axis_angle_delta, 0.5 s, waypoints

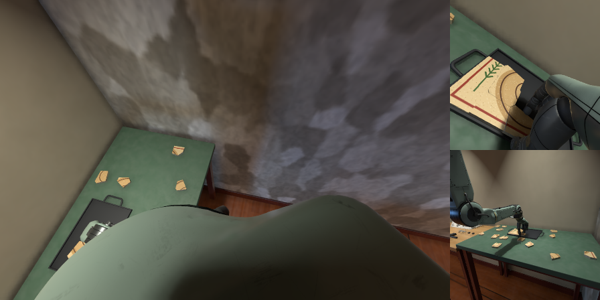R 488 281 28, -5 -3 -100, 85 53 -5, 29, tips 19 23 148, 20 89 150, 8 54 76, -14 52 67. Base. Camera 84 -42 945, 41 -33 -85, -62 -78 0

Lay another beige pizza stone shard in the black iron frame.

position: -0.2 1.2 2.2; gripper: 3.7; thumb: 0.0 -0.7 0.0; index: 0.0 0.8 0.0; middle: 0.0 -0.2 0.8; ring: 0.1 -0.3 0.7
base: 0.0 0.0 0.0
